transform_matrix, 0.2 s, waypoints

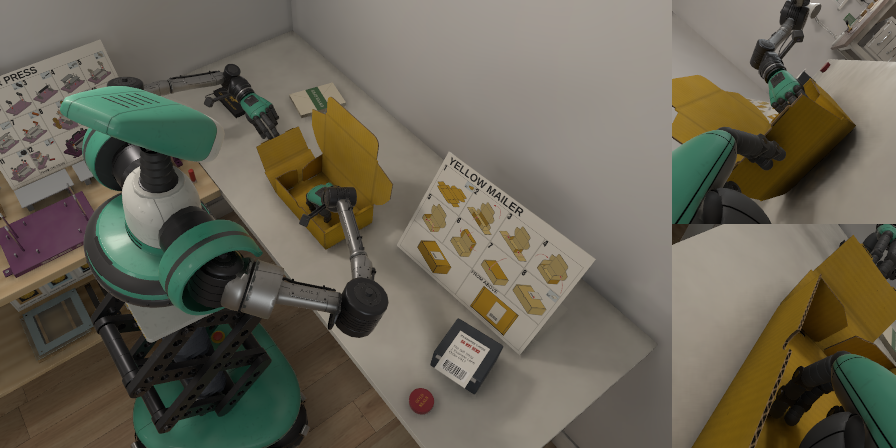R 440 -4 818, 15 3 -99, -1 100 3, 25, tips 14 28 123, 24 67 124, 6 70 125, -10 40 65, -22 39 58. L 465 313 858, 15 -54 -83, 8 84 -54, 96, tips 15 12 123, 24 -106 124, 6 -106 125, -10 -40 66, -21 -39 60. Base. Camera -102 -839 2061, 35 50 -79, 81 -58 -1
right matrix: -0.988 -0.008 0.154 0.440 -0.004 1.000 0.026 -0.004 -0.154 0.026 -0.988 0.818; gripper: 0.025; thumb: 0.014 0.028 0.123; index: 0.024 0.067 0.124; middle: 0.006 0.070 0.125; ring: -0.010 0.040 0.065; little: -0.022 0.039 0.058
left matrix: -0.985 0.081 0.153 0.465 -0.016 0.840 -0.542 0.313 -0.172 -0.537 -0.826 0.858; gripper: 0.096; thumb: 0.015 0.012 0.123; index: 0.024 -0.106 0.124; middle: 0.006 -0.106 0.125; ring: -0.010 -0.040 0.066; little: -0.021 -0.039 0.060
base: 0.000 0.000 0.000

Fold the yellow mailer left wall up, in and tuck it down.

right matrix: -0.989 -0.005 0.150 0.441 -0.003 1.000 0.016 -0.007 -0.150 0.015 -0.989 0.804; gripper: 0.031; thumb: 0.015 0.024 0.124; index: 0.024 0.070 0.125; ring: -0.010 0.040 0.064; little: -0.021 0.039 0.058
left matrix: -0.985 0.079 0.153 0.467 -0.017 0.840 -0.542 0.314 -0.171 -0.537 -0.826 0.858
